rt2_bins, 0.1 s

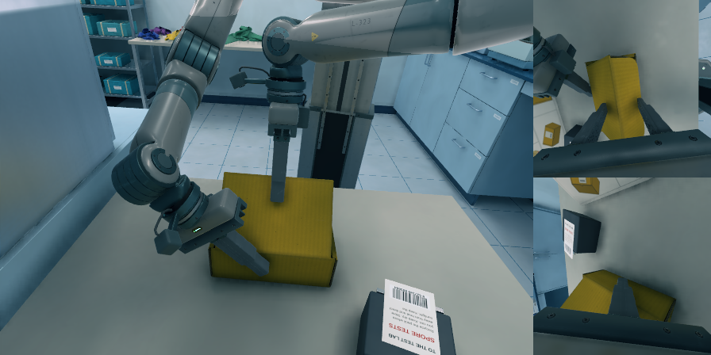R 609 -56 59, -23 60 -76, 11 -76 -64, 0. L 486 -64 155, 16 4 -99, -96 -23 -17, 70. Base. Camera 954 46 488, -80 -23 -55, -30 95 4

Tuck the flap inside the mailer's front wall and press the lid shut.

0 128 128 128 128 128 128 255 131 129 124 128 128 128 116 128 128 128
